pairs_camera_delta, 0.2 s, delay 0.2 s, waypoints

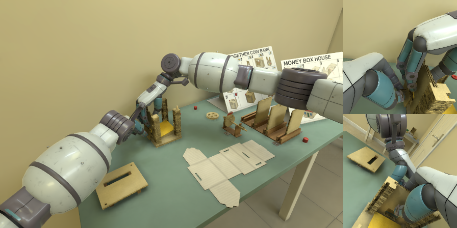R -91 33 807, -3 89 46, -87 20 -44, 0, tips 22 49 153, 30 69 155, 7 69 154. L -121 83 812, 51 44 74, 69 31 -65, 0, tips 22 -51 152, 25 -70 154, 9 -56 79. Base. Camera 517, -6 -86 -51

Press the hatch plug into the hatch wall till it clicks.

R: position x=+0 y=+5 z=+3 rotation rx=-0.4 ry=-0.1 rz=+0.4 thumb thumb_x=+5 thumb_y=+37 thumb_z=-18 index index_x=-2 index_y=-27 index_z=-13 middle middle_x=+0 middle_y=-13 middle_z=-6 | L: position x=+6 y=-2 z=-1 rotation rx=-0.2 ry=+0.3 rz=+0.1 grip=+1 thumb thumb_x=+6 thumb_y=-34 thumb_z=-17 index index_x=+6 index_y=+34 index_z=-18 middle middle_x=+0 middle_y=+1 middle_z=+1 | base forward=+1 left=+0 turn_left=+0.0
